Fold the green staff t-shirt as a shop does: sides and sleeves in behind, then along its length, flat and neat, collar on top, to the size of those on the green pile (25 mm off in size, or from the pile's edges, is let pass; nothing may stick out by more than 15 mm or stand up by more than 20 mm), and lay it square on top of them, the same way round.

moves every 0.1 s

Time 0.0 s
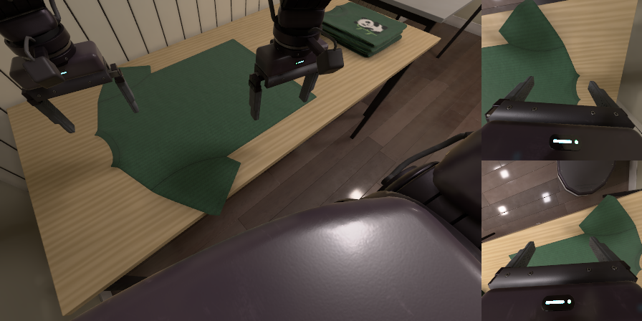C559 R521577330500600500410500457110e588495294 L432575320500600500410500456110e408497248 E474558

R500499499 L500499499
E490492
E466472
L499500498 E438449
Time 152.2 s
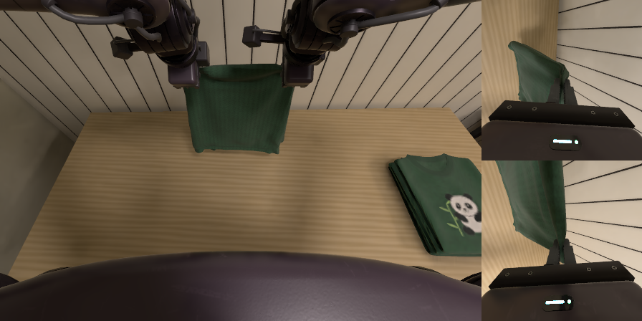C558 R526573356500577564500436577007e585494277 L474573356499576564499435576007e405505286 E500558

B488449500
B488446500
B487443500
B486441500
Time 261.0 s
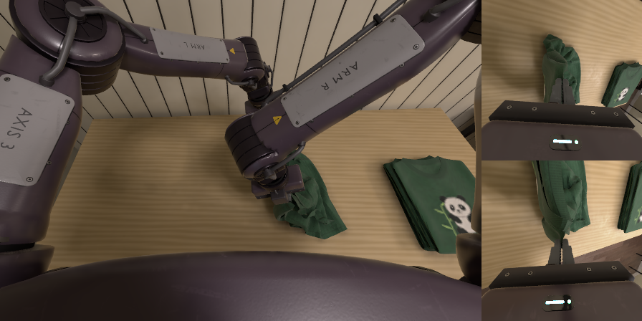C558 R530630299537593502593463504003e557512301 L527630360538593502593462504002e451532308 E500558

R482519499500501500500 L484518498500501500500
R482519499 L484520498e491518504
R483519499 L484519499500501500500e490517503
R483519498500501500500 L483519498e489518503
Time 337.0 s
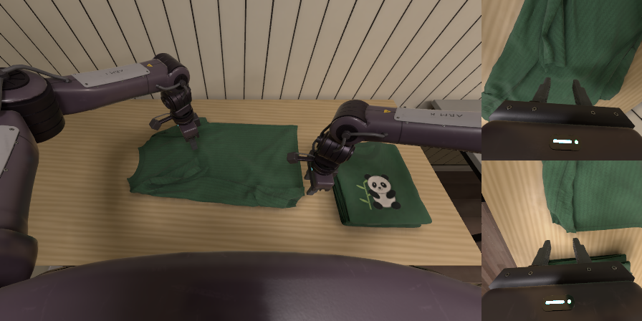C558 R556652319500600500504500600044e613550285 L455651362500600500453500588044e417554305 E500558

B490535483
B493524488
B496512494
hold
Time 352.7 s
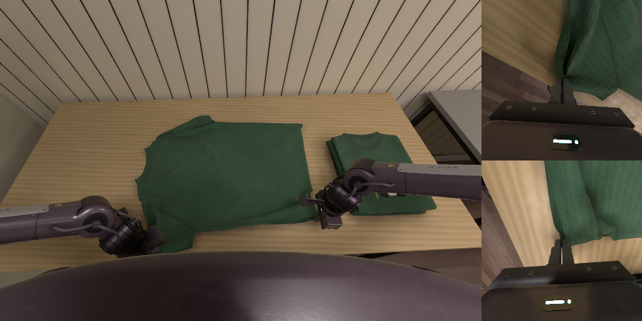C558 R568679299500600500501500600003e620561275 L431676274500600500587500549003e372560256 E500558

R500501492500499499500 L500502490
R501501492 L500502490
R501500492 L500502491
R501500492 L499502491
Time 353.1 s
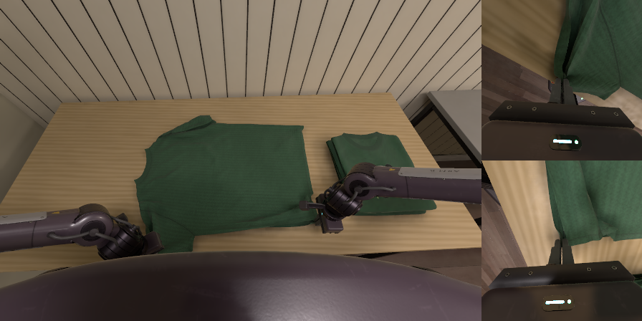C558 R568679296501600500501500600003e620561274 L431677270500600500587500549003e372561255 E500558

R501501492 L499501491
R501501493e504504493 L500501491500500500500
R501500494 L500502492
R501500494 L500501493
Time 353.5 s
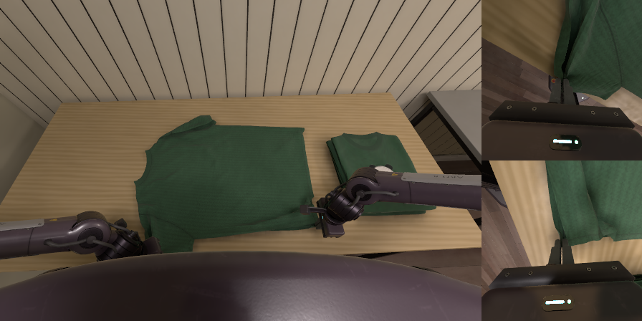C558 R568680293501600500501500600003e621562271 L431678267500600500587500549003e372561253 E500558

R501500495 L500501494e498502494
R501500496 L500501495
R500500497 L500500496
R500500498 L500500497
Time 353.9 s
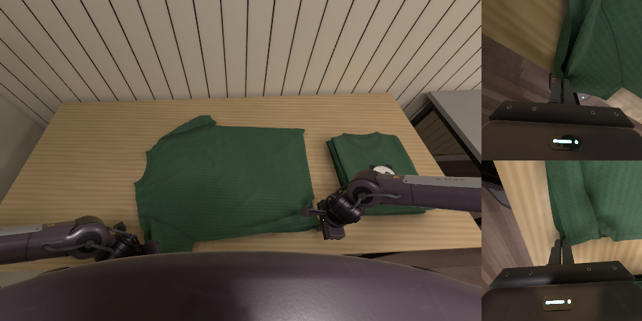C558 R568680292501600500501500600003e622562271 L431678265500600500587500549003e371561252 E500558

hold
hold
hold
L500499500
R501500499501500500500 L500498502
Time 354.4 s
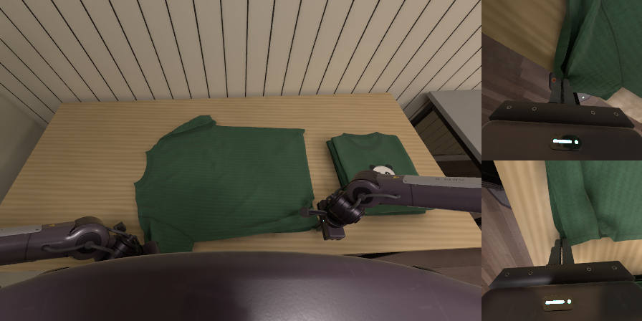C558 R568680292501600500501500600003e622562271 L431678265500600500587500549003e371561251 E500558

L500497504
L499496506
R500500499 L499496508
L499497508
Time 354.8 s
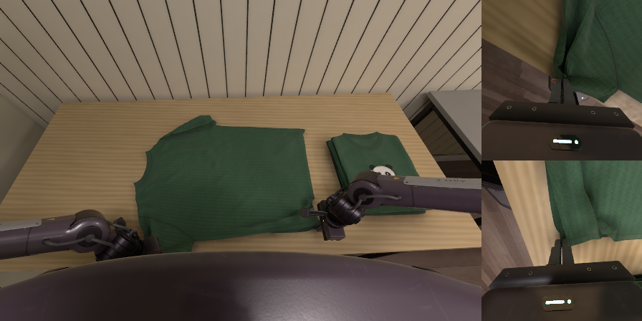C558 R568680291501600501501499600003e622562270 L430677268500600500587500549003e371561252 E500558

R500500499 L500497508
L500498507500500499500
R500501499 L500500507
R500501499500500501500 L499501506500500500500
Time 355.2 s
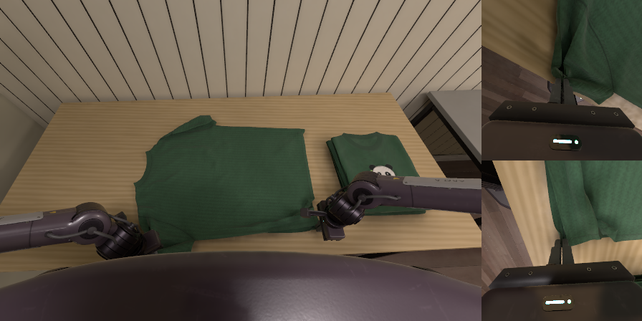C558 R568681291500600501501499600003e622563270 L430677272501600500587500549003e371561253 E500558

L499503507
R501500499 L499504507
L499504507
L498504507
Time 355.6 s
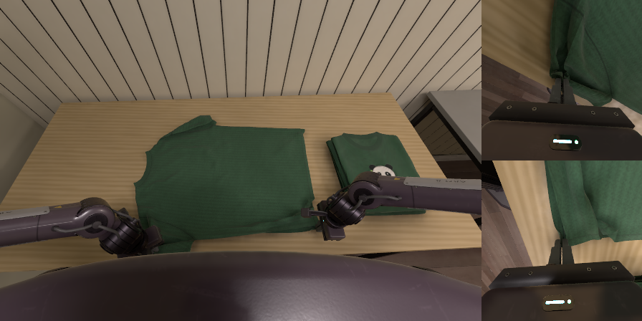C558 R568681291500600500501500600003e622563270 L430678275500600500587500550003e372562255 E500558

R500500499 L498504506
R500501499 L499504505
L499504503
hold
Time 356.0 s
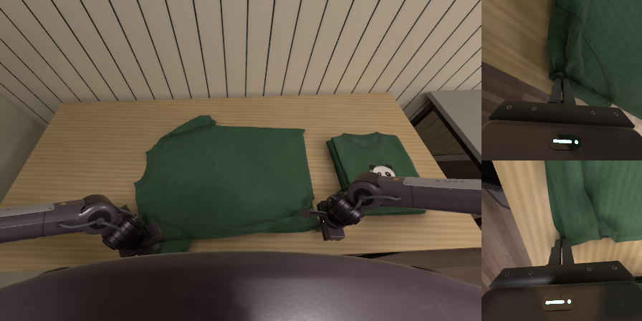C558 R568681291500600500501500600003e622563270 L429680277500600500587500550003e373563257 E500558

L500501500
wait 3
R500499499500500500510 L500500499500500500510
R500499498500500500509 L499500499500500500508
hold
hold
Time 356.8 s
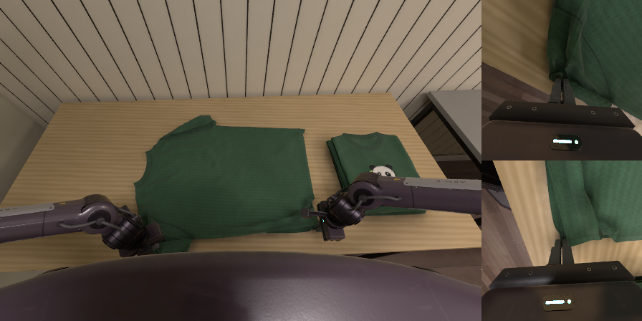C558 R568681291500600500501500600003e622563270 L429680277500600500587500550005e373563257 E500558

hold
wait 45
R500500499500500500507 L500500499500500500507
R500500498 L499500499
R500499497500500500514 L498500499500500500514
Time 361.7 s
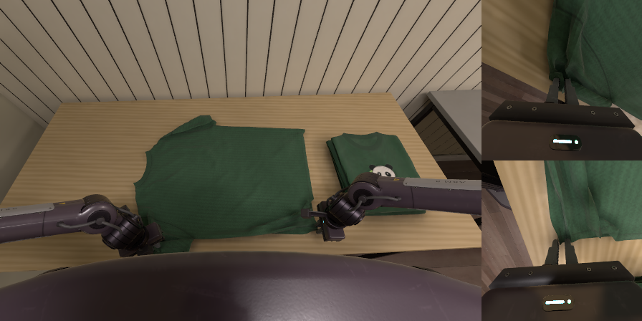C558 R568681291500600500501500600012e622563270 L429680277500600500587500549011e373563257 E500558

R500499497 L497500498
R500499497500500500521 L497500498500500500518
R500500497 L498500498
R501500497500500500508 L498500499500500501507
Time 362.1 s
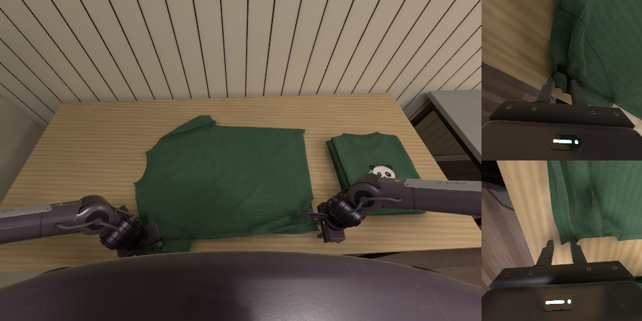C558 R568681290500600500501500600039e622563269 L428680277500600500587500549039e373562256 E500558

R501499498 L498500499
R500498498 L498498499
R500496498 L498497499
R500494498 L499495499501499500503
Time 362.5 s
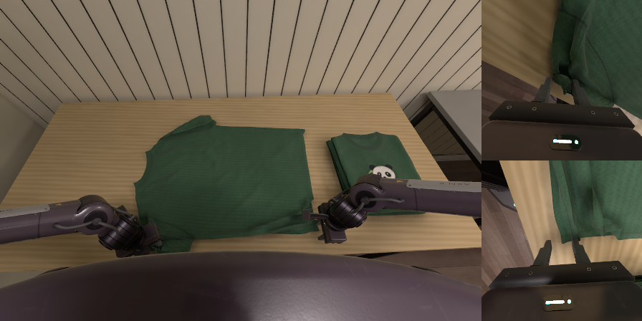C558 R568680289500600500501500600041e623562269 L427680277500600500587500550043e372562255 E500558

R500492499 L499492499
R500490499500500500504 L499489499500499500500
R500489499 L499488499
R500488499500500500505 L499488500500499500503
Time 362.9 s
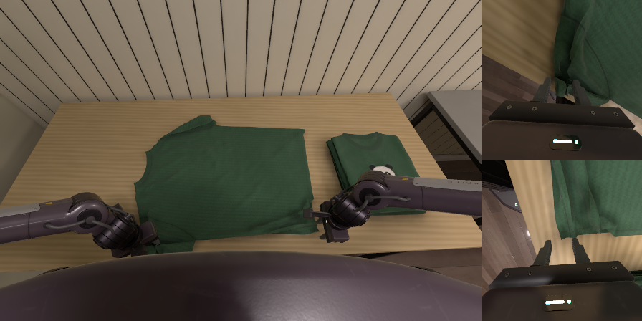C558 R568676289500600500501500600043e624561267 L426675277500600500586500551046e371560253 E500558

R500489499 L499489499500498500500
R500489500 L499490500500497500500
R499489502 L501490502500496500500
R500490505 L502490506500494500500
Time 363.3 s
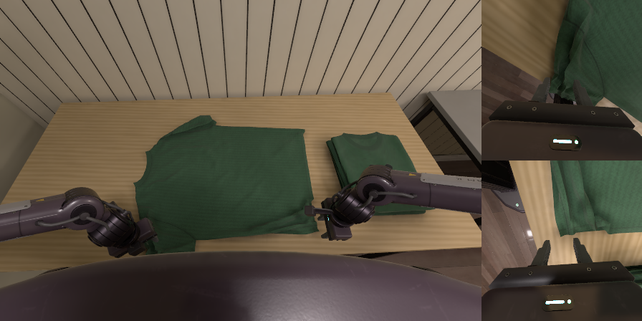C558 R568671290500600500501500600046e625559266 L426671278500600500583500556046e371558251 E500558

R500490508 L503490510500492500500
R499489512 L504489513500490500500
R498488515 L505488516500488500500
R498488517 L506488518500486500500
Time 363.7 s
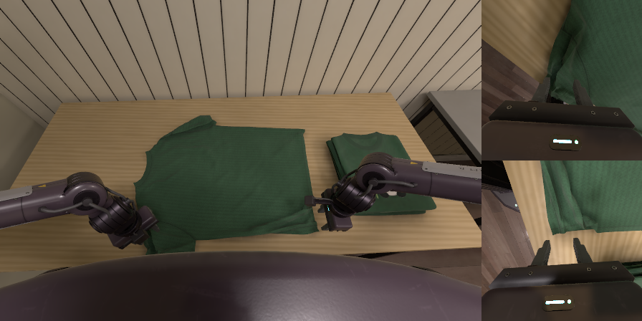C558 R567666296500600500501500600046e624557267 L428666285500600500573500569046e371558254 E500558

R498488519 L506489521500485500500
R498488520 L507489522500484500500
R498488521e492495514 L507489523500483500500
R498489522e492494515 L507489524500483500500e507498521
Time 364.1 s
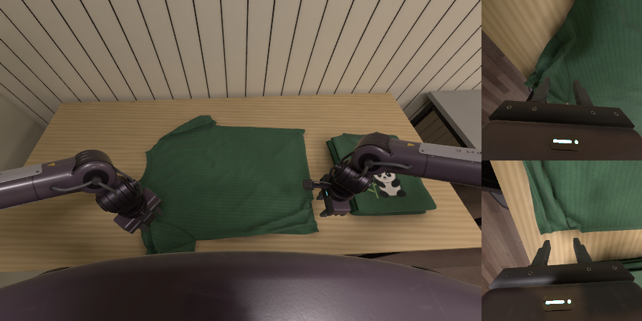C558 R566661305500600500501500600046e622555271 L431661295500600500553500585046e373559260 E500558

R498489522 L507489524500483500500
R498489521 L507489524500483500500
R498490520 L507491522500483500500
R498491520 L507491521500485500500
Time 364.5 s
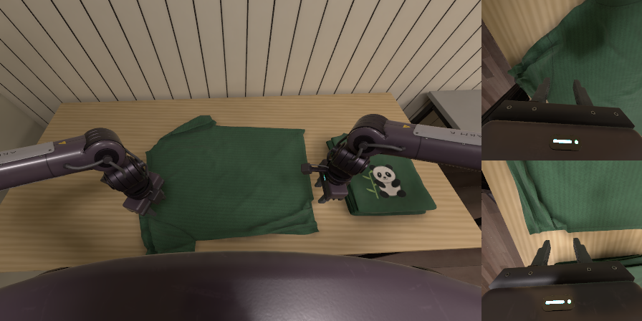C558 R565657315499600500501500600046e619554276 L434657305500600500530500595046e377558268 E500558

R498492518 L506492519500486500500
R499493515 L505493517500488500500
R499494512 L504494514500490500500
R499495509 L503496510501492501500
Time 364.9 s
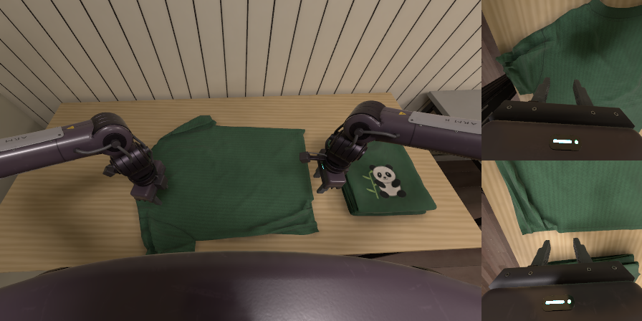C558 R565654322500600500501500600046e617553279 L436654313500600500513500599046e379559273 E500558

R499496506 L502497506501495500500
R500498503 L501498503500498500500
hold
R500499499
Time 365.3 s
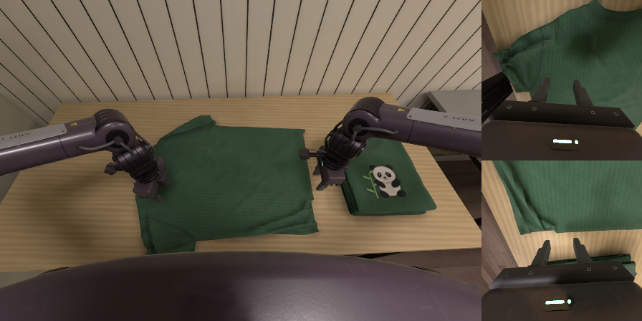C558 R565654323500600500501500600046e616553280 L437654314500600500510500600046e380559275 E500558

hold
hold
B502500500
B509499500
B519498500
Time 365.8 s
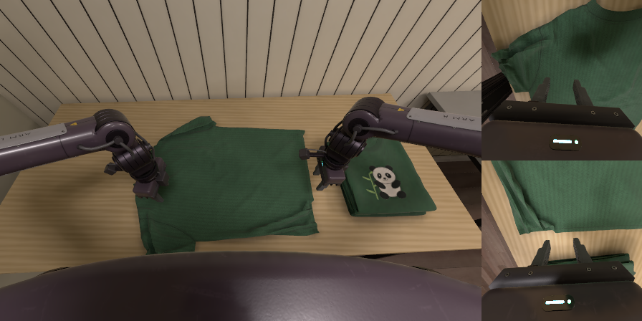C558 R565653324500600500501500600046e616553281 L437654315500600500510500600046e380559276 E500558

B528498500
B536497500
B541497499
B544496499
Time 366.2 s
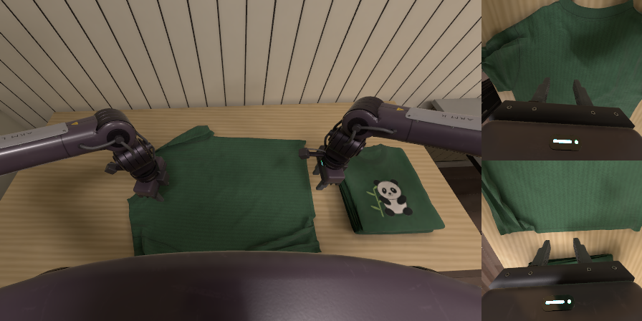C558 R565654324500600500501500600046e616553278 L437654315500600500510500600046e380559273 E500558

B544496500
B543496500
B539497500
B533497499
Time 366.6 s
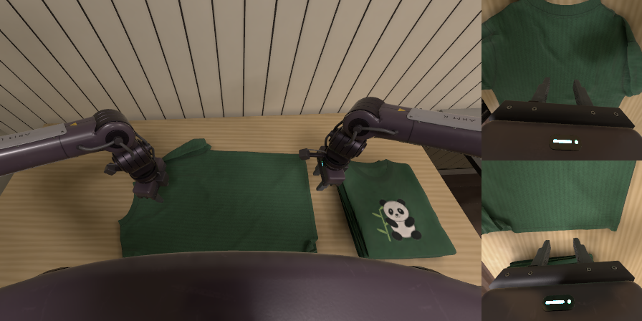C558 R565654323500600500501500600046e616552278 L437654314500600500510500600046e380559272 E500558

B525498500
B516499500
B507500500
hold
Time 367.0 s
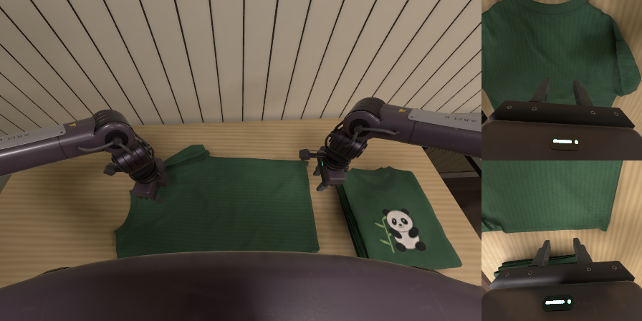C558 R565654322500600500501500600046e617552279 L437654313500600500510500600046e380559273 E500558

hold
hold
hold
hold
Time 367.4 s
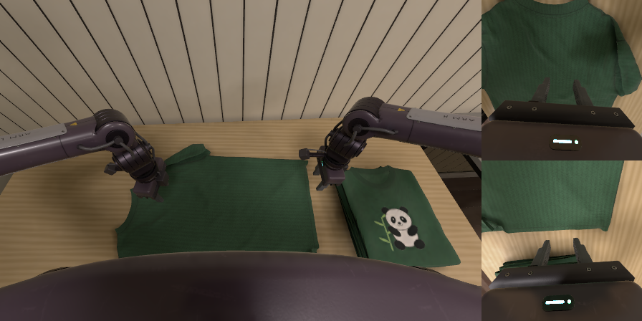C558 R565654323500600500501500600046e616553281 L437654314500600500510500600046e380559275 E500558

hold
hold
hold
R500499499 L500499500
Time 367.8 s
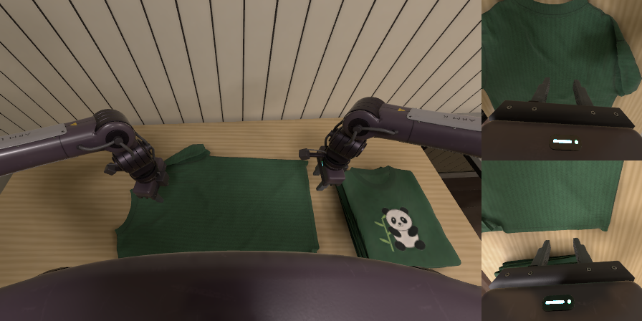C558 R565654323500600500501500600046e616553280 L437654314500600500510500600046e380559275 E500558

R500500501 L501500503500499500500
R500501503 L502501505500498500500
R500502505 L502501507501498500500
R500502506 L502501510501497500500
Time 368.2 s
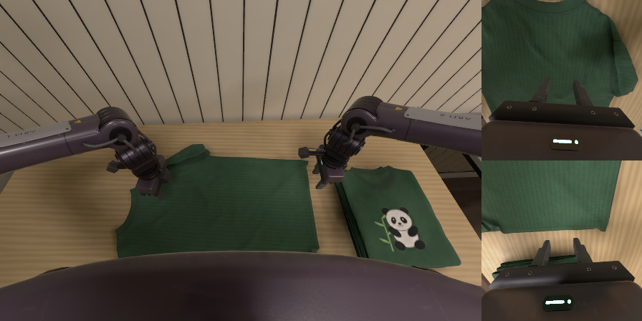C558 R565654325500600500501500600046e616553281 L438654317500600500507500600046e381559276 E500558

R499501507 L502501512501496499500
R499502508 L503501514501496499500
R500503509 L503501516501496500500
R500503511 L504502519501495500500
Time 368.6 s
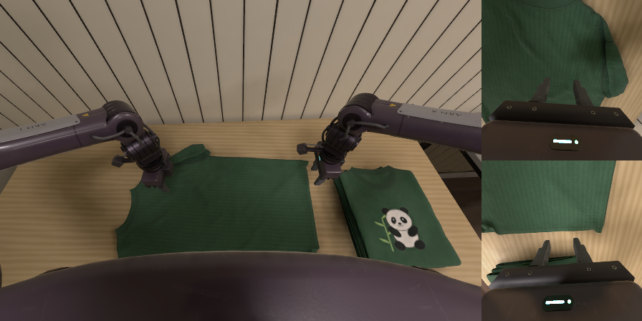C558 R565656329500600500501500600046e614553284 L439655324501600501501499600046e384560280 E500558

R500503512 L504502520501494499497
R500504512 L505502521501494499500
R499504513 L505502522502494499500
R500504514 L504503523502493499500
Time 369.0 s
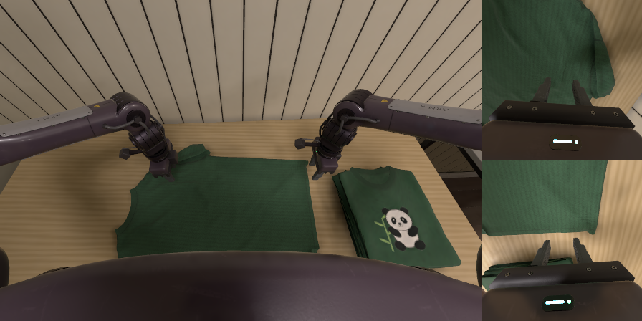C558 R564658336499600500501500600046e610554287 L441656334502600503491497600043e388562284 E500558

R500504514 L504503524501493499500
R500504514 L505503524501494499500
R499504515 L506502525502493499500
R500504515 L505502525502493500500e517501515
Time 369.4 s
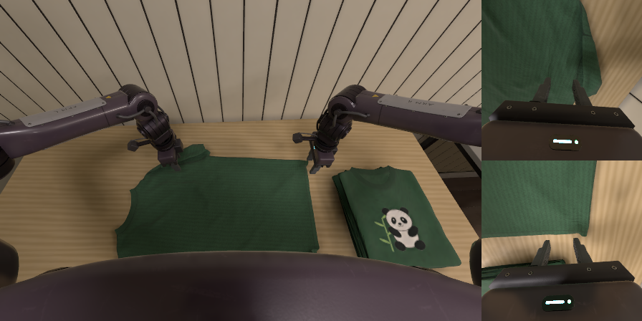C558 R564660342499600500501500600046e606556291 L443658346503600505480496598043e394563289 E500558

R500505515 L505502525501493500500e519499516
R500505514 L505502524501493499500
R500504514 L505503523501493499500
R499503514 L504503523502493499500
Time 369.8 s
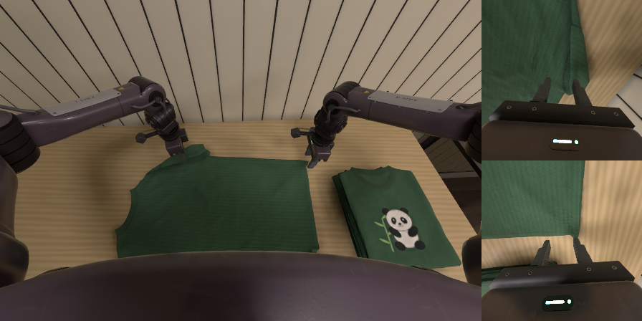C558 R564662349500600500501500600046e602557294 L445660357503600507470495595043e401564295 E500558

R499503513 L504502523502494499500
R500503512 L504502521501494499500
R500503511 L505502520501494499500
R499503511 L504501518501495499500
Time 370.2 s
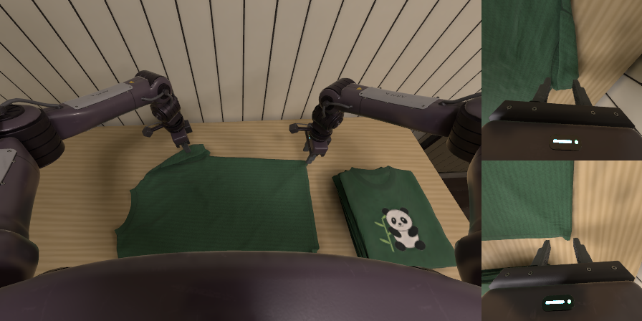C558 R564664355499600500501500600046e597558297 L447661367504600508461494592043e409566300 E500558

R500503510 L503501516501496499497
R500502508 L503501514501496499500
R500502507 L503501512501496499500
R499501506 L502500510501497500500
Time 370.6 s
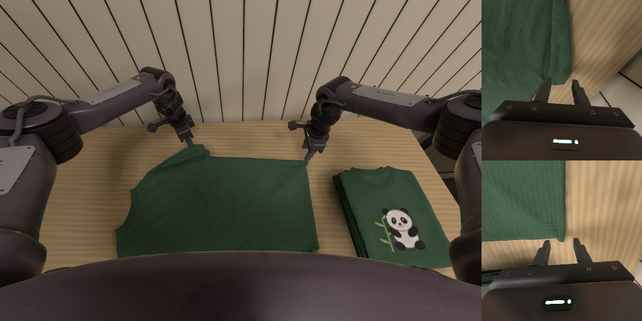C558 R564666359500600500501500600046e593560300 L449662373505599510456494589040e416567302 E500558

R499501504 L501500508501497500500
R500500502 L501500505
R500500501 L500500502
L500499500
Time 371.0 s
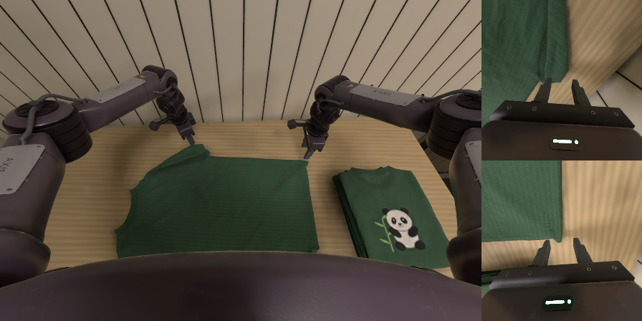C558 R564666361499600500501500600046e591560301 L449662376505599510454493588040e419567304 E500558

hold
hold
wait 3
R500498498 L499499497
hold
